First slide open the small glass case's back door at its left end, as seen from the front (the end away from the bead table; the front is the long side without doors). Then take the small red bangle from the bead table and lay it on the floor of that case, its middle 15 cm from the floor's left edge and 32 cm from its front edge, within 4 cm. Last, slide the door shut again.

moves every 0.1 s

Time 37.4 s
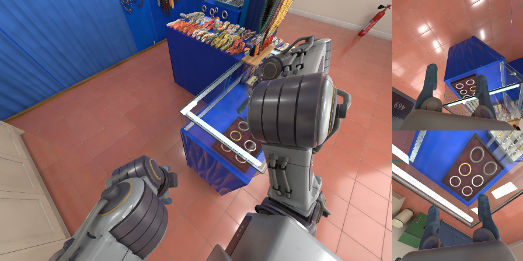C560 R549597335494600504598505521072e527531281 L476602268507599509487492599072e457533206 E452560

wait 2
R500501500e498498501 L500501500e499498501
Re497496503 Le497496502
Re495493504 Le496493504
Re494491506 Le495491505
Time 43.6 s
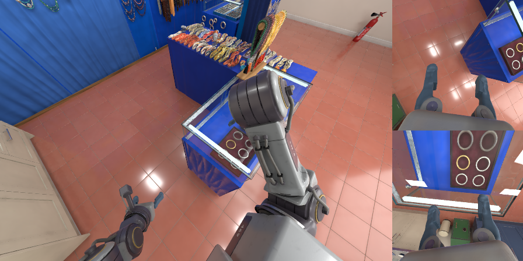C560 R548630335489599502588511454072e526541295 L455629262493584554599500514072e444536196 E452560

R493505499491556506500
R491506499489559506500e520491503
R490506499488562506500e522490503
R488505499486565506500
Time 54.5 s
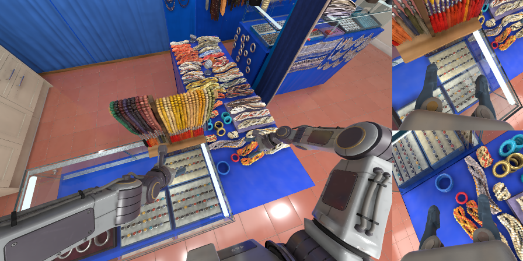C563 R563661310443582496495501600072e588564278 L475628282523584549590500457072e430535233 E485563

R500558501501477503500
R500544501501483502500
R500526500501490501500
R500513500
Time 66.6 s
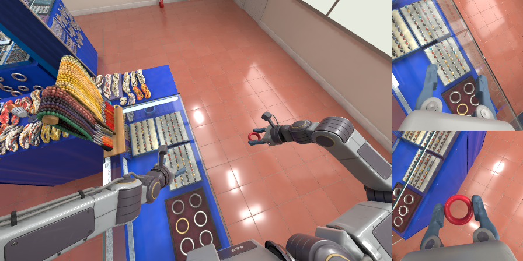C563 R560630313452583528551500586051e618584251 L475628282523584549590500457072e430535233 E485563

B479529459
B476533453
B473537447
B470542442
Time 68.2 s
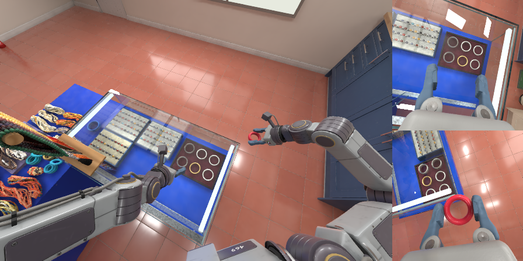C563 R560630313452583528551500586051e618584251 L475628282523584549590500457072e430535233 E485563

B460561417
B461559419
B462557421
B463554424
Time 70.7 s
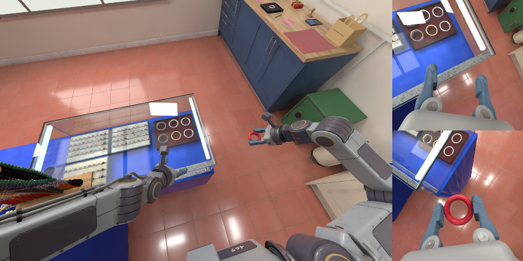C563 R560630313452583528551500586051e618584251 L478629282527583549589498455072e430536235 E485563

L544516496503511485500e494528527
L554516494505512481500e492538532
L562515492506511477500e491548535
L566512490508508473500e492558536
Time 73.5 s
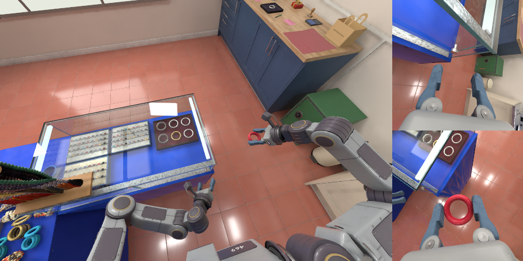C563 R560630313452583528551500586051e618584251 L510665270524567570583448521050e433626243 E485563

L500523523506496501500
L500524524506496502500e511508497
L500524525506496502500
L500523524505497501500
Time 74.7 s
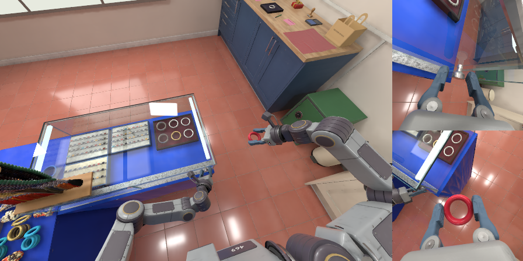C563 R560630313452583528551500586051e618584251 L511680287517561577583449522033e440633238 E485563

hold
hold
L500500500500500500476
hold
hold
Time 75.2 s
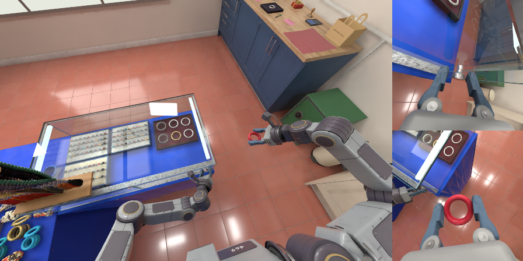C563 R560630313452583528551500586051e618584251 L511680287517561577583449522031e440633238 E485563

hold
hold
hold
hold
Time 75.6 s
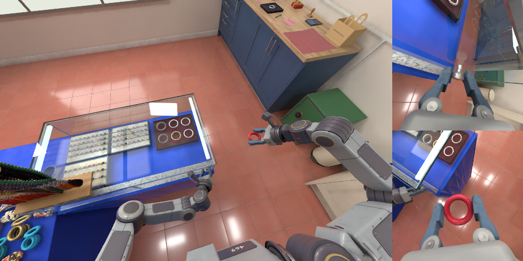C563 R560630313452583528551500586051e618584251 L511680287518561577583449522019e440633238 E485563

hold
hold
hold
R497507496500500501500 L497500499
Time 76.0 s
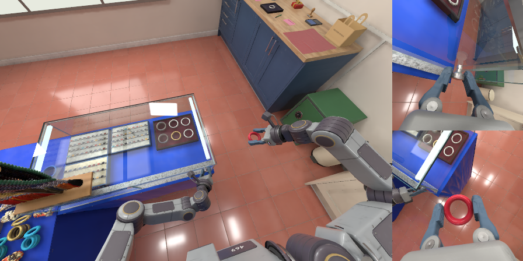C563 R560630313452583528551500586051e618584251 L511680287518561577583449522019e440633238 E485563

R494515491501500502500 L494500499
R489530483502501504500 L484500496
R484542477504501505500 L473500493
R480553471504502507500 L460500490e465492495
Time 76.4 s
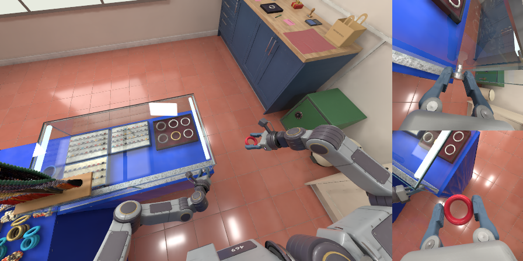C563 R557638310450581530551500586051e619585247 L507680287518561577583449522019e436632238 E485563

R478558467505502508500 L451500487
R477560465505502509500 L445500486
R477561465505502509500 L441500485500500500500
R478561465505502508500 L440500485e451482482
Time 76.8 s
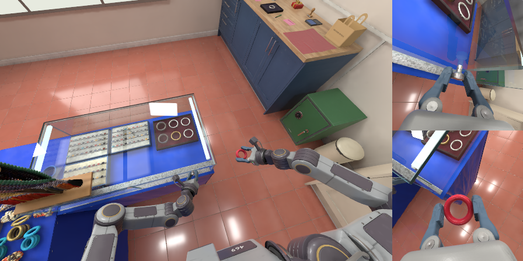C563 R550656300444575535552500585051e620587244 L492680283518561577583448521019e423628236 E485563

R477561465505502508500 L439500484e452481477
R474557465505504507500 L439500484e454480473
R468552466505505507500 L439500484e456477471
R458543468506508507500 L438500484e459475469
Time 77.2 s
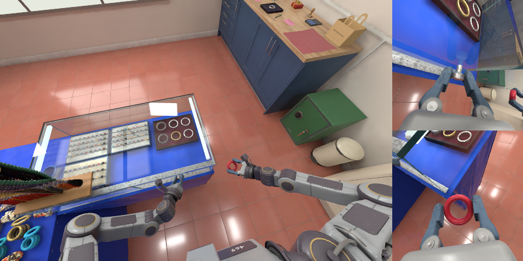C563 R542674290439568540555500584051e617595250 L473680278519561577583448520019e407621228 E485563

R448535471507510508500e468559523 L438500484e461473467
R440528473507512508500e460568517 L438500484e465472465
R436524473507513508500 L439500484
R434521474507513508500 L441500485
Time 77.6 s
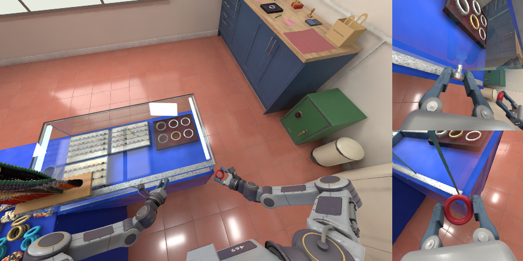C563 R525684282438560551563499578051e606614257 L454680273519560577583448520019e395612218 E485563

R433521474507513508500 L444500485
R434520474507513508500 L453500488
R437518476506513508500 L465500491
R448514480505511506500 L478500494
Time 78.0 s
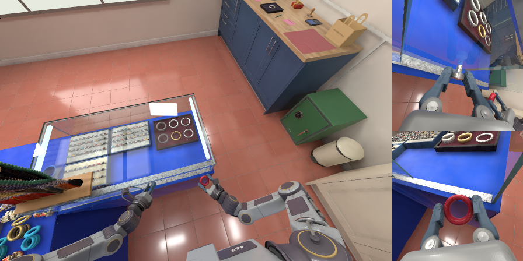C563 R504690275441550563573499569051e586636253 L439680269519560577583448520019e389605208 E485563

R461510485504508504500e455531473
R476506490
hold
R495501498500501501500
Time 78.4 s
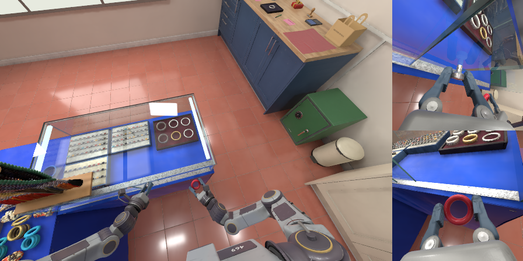C563 R495693271444546569577500563051e575644247 L436680269519560577583448520019e389604207 E485563

hold
hold
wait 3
R496500503501500500500
R493500508502500501500
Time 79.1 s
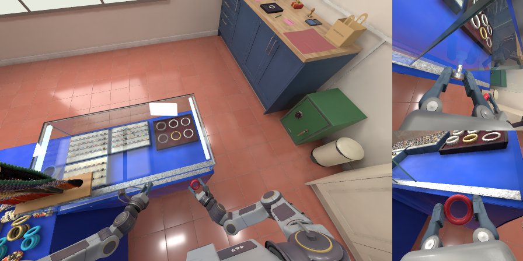C563 R494693271444545569578500563051e574644246 L436680269519560578583448520019e389604207 E485563

R488500517502500502500
R484501524503500502500
R481501530503500502500
R478501533
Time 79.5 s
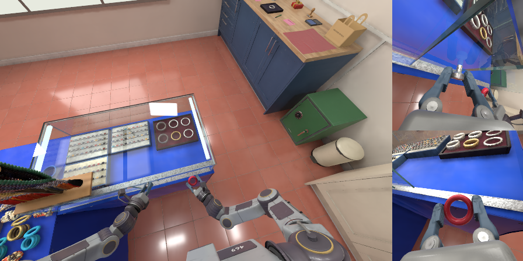C563 R490693277443542570578500563051e571644249 L436680269519560578583448520019e389604207 E485563

R478500536501500501500
R477500536
R478500536
R478500535
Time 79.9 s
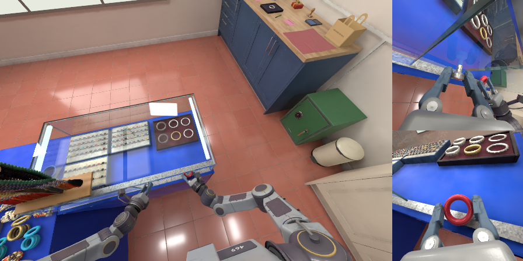C563 R483694289443541571578500563051e565642253 L436680269519560578583448520019e389604207 E485563

R480501534498500499500
R481503532496500497500
R483505529493500494500
R485507526491500492500
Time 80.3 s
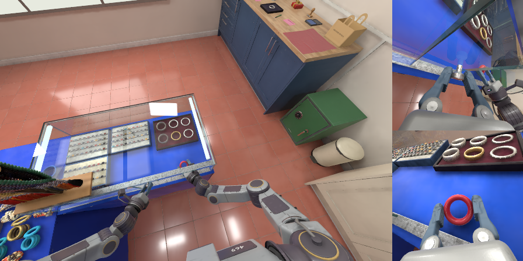C563 R477694299444544570578500563051e560640257 L436680269519560578583448520019e389604207 E485563

R488508522490500492500
R491508518491500493500
R493508514493500494500
R495507509
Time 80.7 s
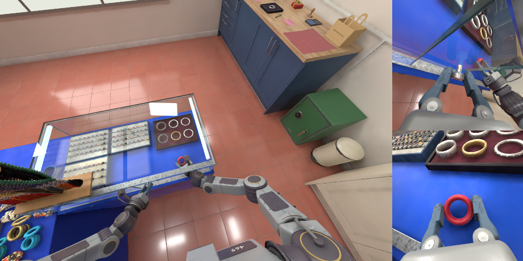C563 R474697306447555565578500563051e556638261 L436680269519560578583448520019e389604207 E485563

R497507505
R498507503
R499506502
R499505501
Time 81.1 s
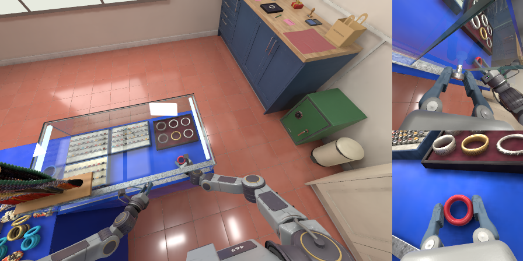C563 R473699307449557564578500563051e554638261 L436680269519560578583448520019e389604207 E485563

hold
hold
hold
R500500500500500500500
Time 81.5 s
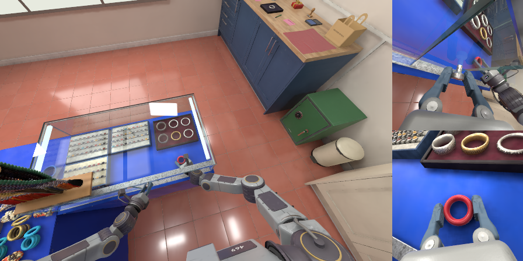C563 R473699307449557564578500563051e554638261 L436680269519560578583448520019e389604207 E485563

hold
hold
hold
R499500500500500500520
hold
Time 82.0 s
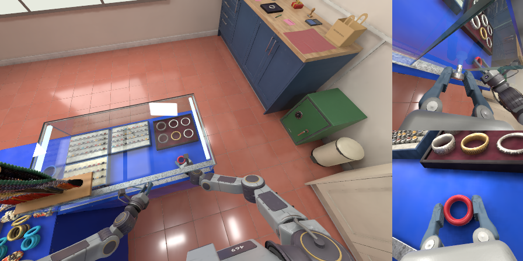C563 R473699307449558564578500563053e554638261 L436680269519560578583448520019e389604207 E485563

hold
hold
hold
hold
R500500499
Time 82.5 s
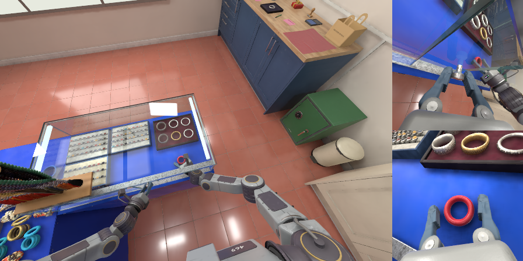C563 R473699307449558564578500563071e554638261 L436680269519560578583448521019e389604207 E485563

R502499497501500501500
R505498493503500502500
R509495486505499505500
R513492479508499506500
